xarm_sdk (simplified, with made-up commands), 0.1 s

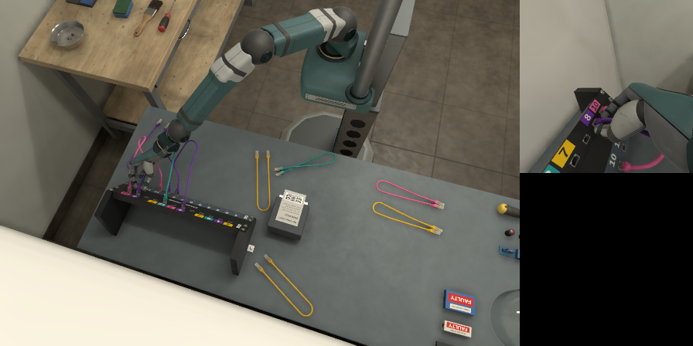R 559 678 986, -6 82 -57, 100 5 -3, 5, tips 15 32 124, 15 61 125, 6 44 69. Base. Camera -3 933 2090, 16 -35 -93, -95 -30 -5
arm.set_servo_cartesian([558.7, 678.1, 985.6, -176.5, -55.0, 90.1])
arm.set_gripper_position(48)
arm.move_thumb(15.0, 32.0, 124.1)
arm.move_index(15.4, 61.3, 125.4)
arm.move_middle(6.4, 43.6, 69.5)
base.move(0.0, 0.0, 0.0)

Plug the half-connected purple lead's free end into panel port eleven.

arm.set_servo_cartesian([559.5, 678.2, 986.1, -176.5, -55.0, 90.0])
arm.set_gripper_position(126)
arm.move_thumb(15.2, 26.3, 124.1)
arm.move_index(15.7, 68.6, 125.5)
arm.move_middle(6.4, 43.6, 73.5)
base.move(-0.1, 0.0, 0.0)
